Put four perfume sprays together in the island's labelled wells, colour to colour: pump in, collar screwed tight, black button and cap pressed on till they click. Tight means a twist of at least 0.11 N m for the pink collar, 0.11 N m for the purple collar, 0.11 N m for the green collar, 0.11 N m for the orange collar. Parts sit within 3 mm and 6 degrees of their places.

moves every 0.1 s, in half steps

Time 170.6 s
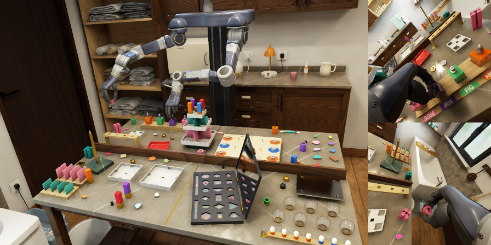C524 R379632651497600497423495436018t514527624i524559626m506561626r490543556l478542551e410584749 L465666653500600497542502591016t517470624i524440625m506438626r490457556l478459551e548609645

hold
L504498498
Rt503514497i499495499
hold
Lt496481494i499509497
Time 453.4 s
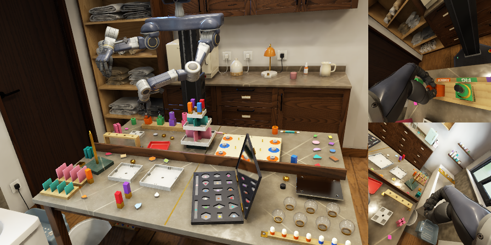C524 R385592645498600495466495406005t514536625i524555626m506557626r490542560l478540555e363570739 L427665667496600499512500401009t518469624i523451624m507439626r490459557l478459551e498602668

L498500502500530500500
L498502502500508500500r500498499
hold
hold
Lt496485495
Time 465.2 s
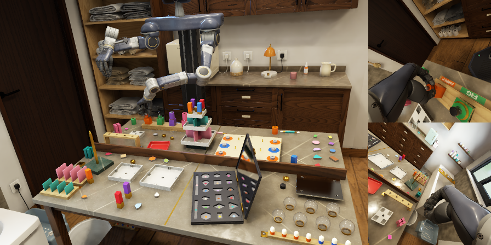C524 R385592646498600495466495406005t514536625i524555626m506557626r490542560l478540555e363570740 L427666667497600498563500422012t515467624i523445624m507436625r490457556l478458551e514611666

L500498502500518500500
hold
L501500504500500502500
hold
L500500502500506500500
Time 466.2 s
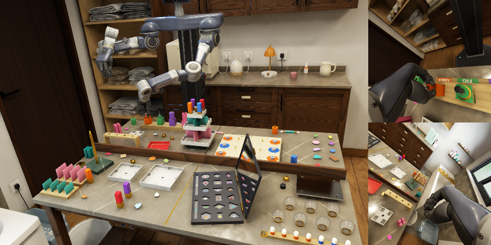C524 R384592645498600495466495406005t514536625i524555626m506557626r490542560l478540555e363570740 L427665667497600499526500403012t516467624i523445624m507436625r490457556l478458551e502604667

hold
L501502504498530500500
L501500504498556500500
L498500502500542500500
hold
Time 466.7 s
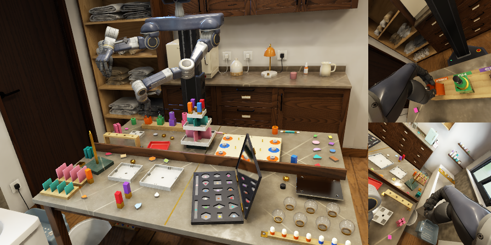C524 R384592645498600495466495406005t514536625i524555626m506557626r490542560l478540555e363570740 L427666667497600500500500400012t517467624i523445624m507436625r490457556l478458551e492599670

Lt496484494i500502499
hold
Lt496488496m499509496
Lt499496499i500501500m500503499
Lt500501500i500499500m500499500
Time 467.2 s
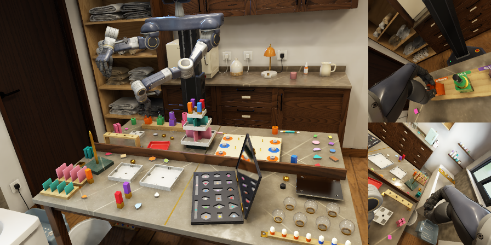C524 R385592645498600495466495406005t514536625i524555626m506557626r490542560l478540555e363570740 L427666667496600500499500400012t517468624i523445624m506436625r490457556l478458551e491599671

Lt500502500i500497500m500498500
L499500504500494500500t500503500i500496500m500497500
L501500504500462500500t499504500i500495501m500496500
L503500505500428500500t498507500i500488501m500495500r500502504l500501504e595544467
L507500503500408500500t497507500i500486501r500501503l500501503
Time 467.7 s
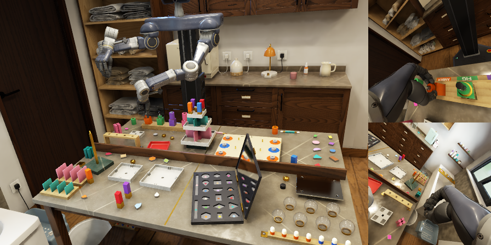C524 R384592646498600495466495406005t514536625i524555626m506557626r490542560l478540555e363570740 L426666667497600499518500402021t518472624i524440624m507432625r490457556l478458551e502604667

L507500503500398500500t497506500i500487501r500502507l501502506
L503498503500394502500t499501500i500496500r500501504l500500503
L499496506500398502500i500501500r500500504l500500503e579556525
L499496506500402502500i500503500r500500502l500500502
L499498504500404500500r500500502e539548538
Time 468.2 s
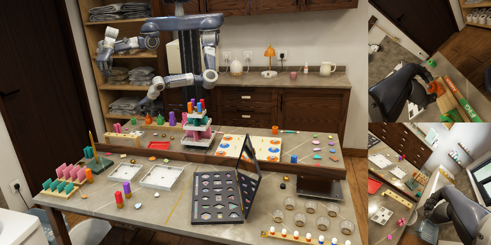C524 R384592646498600495466495406005t514536625i524555626m506557626r490542560l478540555e363570740 L427666667499600496594500466033t515477624i524429625m506429625r490459563l478460557e526619670

L500496502500412502500t500496500i500504500m500505500r500501503l501501502
L500496500500446502500i500504500
Lt500496500i500505500m500505500
Lt500497500i500504500m500505500l500500501
Lt500497500i500504500m500505500
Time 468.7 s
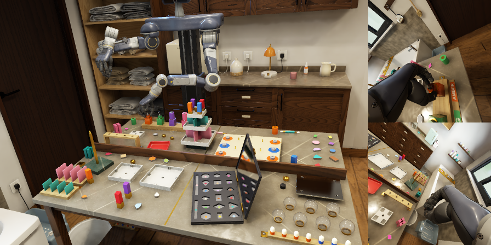C524 R384592645498600495466495406005t514536625i524555626m506557626r490542560l478540555e363570740 L426665667500600496600501507023t515473624i524435625m506435625r490460566l479461559e529625676

Lt500497500i500505500m500505500
L503500503500510500500t500501500m500500499
L505502503500544498500i500505500m500500499
L506502501500574498500i500505500
L502498500500560502500t500497500i500501500m500501500
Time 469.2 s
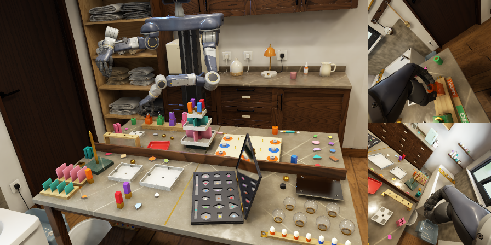C524 R384592646498600495466495406005t514536625i524555626m506557626r490542560l478540555e363570740 L427666668500600496597499477020t516474624i524441626m506437625r490460566l478461560e528621672

L500496500500526502500t500488498i499502499m500505499r500500498l500500498
Lt501481495i499505497m499508497r500500497l501500497
Lt500486496m499507497
Lt500487496i499507498m499509497r500500497l501499497
Lr500500497
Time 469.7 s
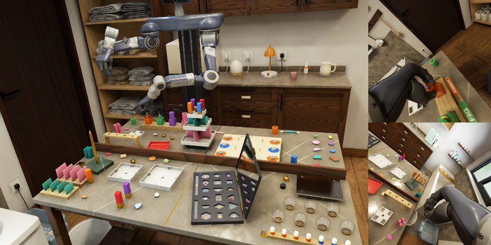C524 R384592646498600495466495406005t514536625i524555626m506557626r490542560l478540555e363570740 L426666667499600496594500466016t516470624i524442624m506437625r490460563l479461557e526620670

L504500499500518500500m500510496l501500498
L504500499500540500500t500486496r500500497l500500498
L502498502500534500500l500500498
L502498502500514500500t500484495m500510496r500500497l500500498
L502498502r500499497l500499498
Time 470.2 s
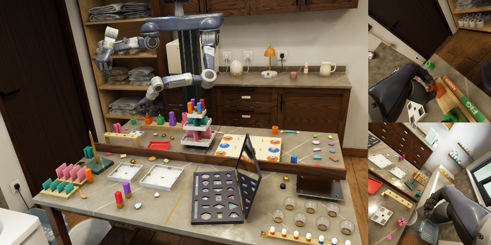C524 R384592645498600495466495406005t514536625i524555626m506557626r490542560l478540555e363570740 L426666667498600497585500448015t516471624i524443625m506437625r490460560l479460554e523617669

hold
Lt500483495m500511495
Li499506498r499499499l500499499
hold
L504500499m500512495r500499499
Lt499482495i498507498r500498499
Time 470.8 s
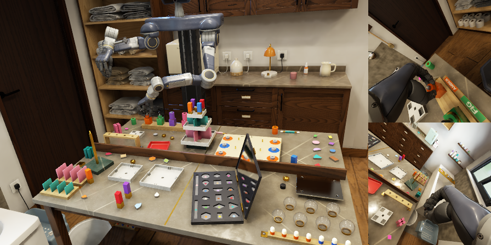C524 R384592645498600495466495406005t514536625i524555626m506557626r490542560l478540555e363570740 L426666667498600497585500447015t516470624i524443625m506437626r490458556l478458551e523617669

Lt499482494i498507497
hold
hold
L502500500500534500500
L502500502500562500500
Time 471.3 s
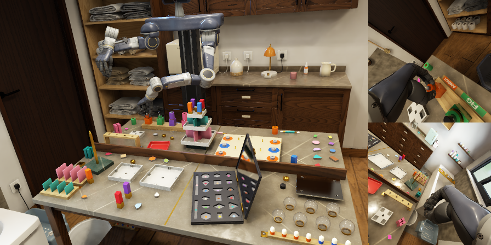C524 R385592646498600495466495406005t514536625i524555626m506557626r490542560l478540555e363570740 L426666667498600497575500434015t515470624i523444624m506437626r490457556l478458551e521616668

L500498502500546502500e461470488
Lt501481494i499505498m500513494
hold
hold
hold
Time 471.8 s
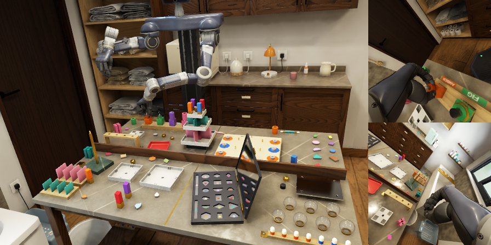C524 R384592645498600495466495406005t514536625i524555626m506557626r490542560l478540555e363570740 L426666667497600498566501425015t514470624i523443624m507437626r490457556l478458551e516612667

hold
hold
L504500501500532498500
L504500501498560500500
L502498502500546500500
hold
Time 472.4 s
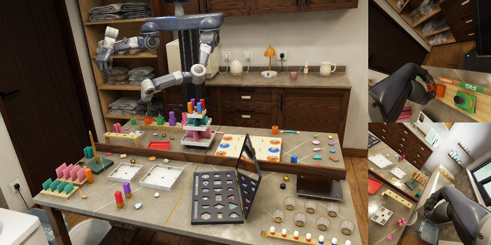C524 R384592646498600495466495406005t514536625i524555626m506557626r490542560l478540555e363570740 L426666667496600499544500410015t514470624i523443624m507437626r490457556l478458551e508608667

L502498502500502500500t502482494m498514493
hold
hold
hold
L502500500498532500500
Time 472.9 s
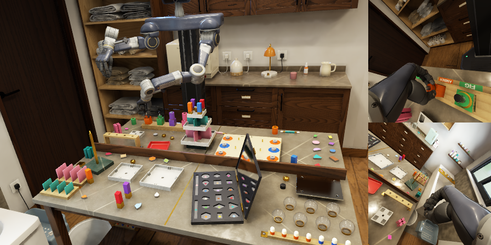C524 R385592645498600495466495406005t514536625i524555626m506557626r490542560l478540555e363570740 L427666667496600499541501409015t515470624i523443624m505437625r490457556l478458551e507608667

L502500500498560500500
Rt500506499m500498499 L500498502500546500500
hold
hold
hold
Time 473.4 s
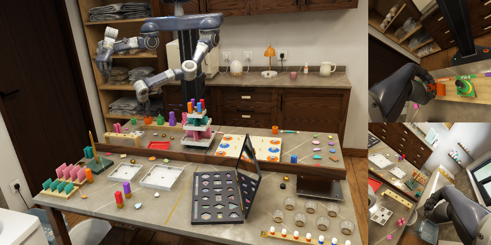C524 R384592645498600495466495406005t513536625i524555626m506557625r490542560l478540555e363570740 L426666667496600500512500401014t516470624i523443624m505438625r490457556l478458551e497602669

hold
hold
hold
L503500503
Rt502506498 Lt499482494i499505499
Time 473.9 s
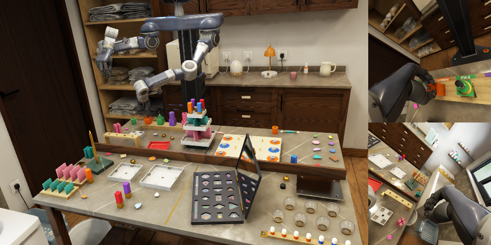C524 R384592646498600495466495406005t513536625i524555626m506557625r490542560l478540555e363570740 L426666667496600500513500401014t516470624i523443624m505438625r490457556l478458551e497602669

hold
hold
hold
Lt499491497i500502499m501507497
Lt501500500i500500499m500501500
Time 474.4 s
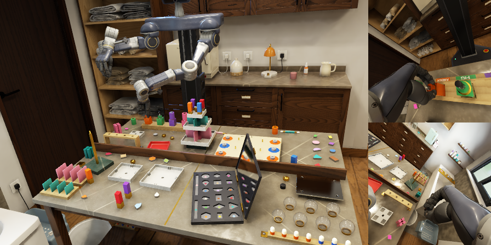C524 R384592645498600495466495406005t514536625i524555626m506557625r490542560l478540555e363570740 L427666667496600500513500401015t516470624i524443625m505438625r490457556l478458551e497602669

Lt500501500i500498500m500499500
L502500502500494500500t500502500i500497500m499497500
L504500501500460500500t500503500i500496501m500496500
L504500501500424500500t499506500i500490500m500493500r500501502l500501501e590544480
L504498501500408500500t499506500i500489500m501495500r500500504l500501503
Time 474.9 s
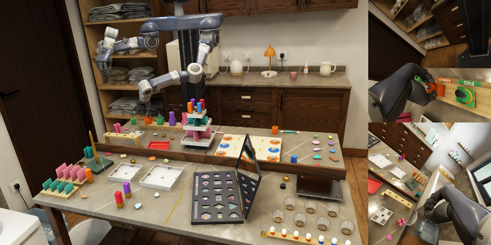C524 R384592646498600495466495406005t514536625i524555626m506557625r490542560l478540555e363570740 L426666667497600499533500406022t517474624i524439625m505434625r490457556l478458551e507608667

L503498503500406502500t499503500i500492500r500501504l500501503
L501498504500404502500t499500500i500497500r500502506l501502505
L501498504500404500500r500502505l500500503
L501496504500408500500r500500503l500500503e550532522
L501496504502414502500t500497500i500502500m500503500r500500503l501500503
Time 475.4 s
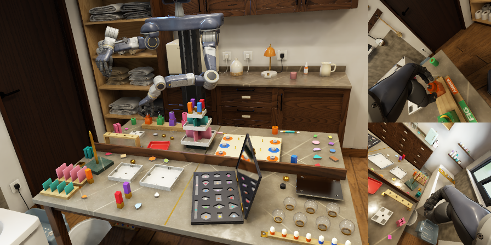C524 R384592646498600495466495406005t514536625i524555626m506557625r490542560l478540555e363570740 L427666667499600496597500474032t515477624i524430625m506430625r490459564l478460557e528620671

L500498502500442502500t500496500i500504500m500504500l501501503
L500500502500476500500t500496500m500504500r500501502
Lt500496500i500504500m500504500
Lt500497500i500504500m500504500
L504500499500502500500t500497500m500504500
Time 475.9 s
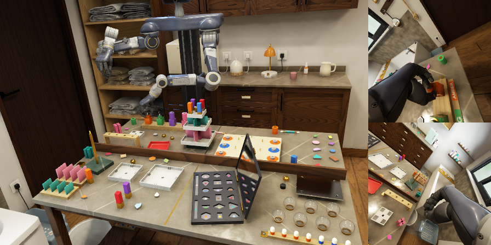C524 R384592645498600495466495406005t514536625i524555626m506557625r490542560l478540555e363570740 L426666668500600497600500500023t515472624i524434625m506435625r490460566l479461560e529623674

L504498501500506500500t500501500i500504500m500502500
L504500501500536500500i500504500m500499500
L504502501500572498500
L502498500498566500500i500504500
L500496500500532502500t500495499i499501500m500503499
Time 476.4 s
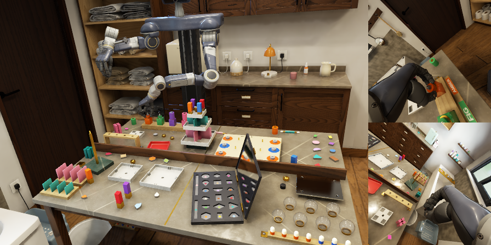C524 R384592645498600495466495406005t514536625i524555626m506557625r490542560l478540555e363570740 L426666667499600496593500463021t516473624i524440625m506435625r490460566l479461560e526618669

Lt500487497i499504499m500507498r500500497l500500498
L503498503t501485496i499504498m500507497l501500497
Lt500489497m500506498r500500497
Lt500489497i499505498m500507497r500500497l501499497
Rt503507498 L502498502500504502500t500489497r500500497
